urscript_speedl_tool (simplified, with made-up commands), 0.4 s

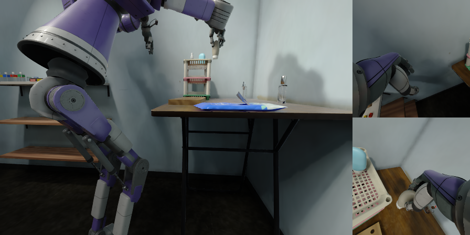R 240 -274 1011, -1 100 -1, 91 1 42, 26, tips 15 24 124, 24 65 126, 6 65 125, -10 43 55. L -195 -296 1248, 0 100 0, -2 0 -100, 43, tips 15 -18 124, 24 -75 125, 6 -76 125, -10 -40 66. Base. Camera 806, 0 16 99, 100 0 0

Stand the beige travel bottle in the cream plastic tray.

right: speedl(in_tool([0.180, 0.016, -0.036, -0.02, 0.00, -0.67]), a=5)
right: rq_move(224)
right: set_thumb([0.000, 0.000, 0.000])
right: set_index([0.000, 0.000, 0.000])
right: set_middle([0.000, 0.000, 0.000])
right: set_ring([0.000, 0.000, 0.000])
left: speedl(in_tool([0.000, 0.000, 0.000, 0.00, 0.00, 0.00]), a=5)
left: rq_move(140)
left: set_thumb([0.000, 0.000, 0.000])
left: set_index([0.000, 0.000, 0.000])
left: set_middle([0.000, 0.000, 0.000])
left: set_ring([0.000, 0.000, 0.000])
set_base([0.000, 0.000, 0.000])
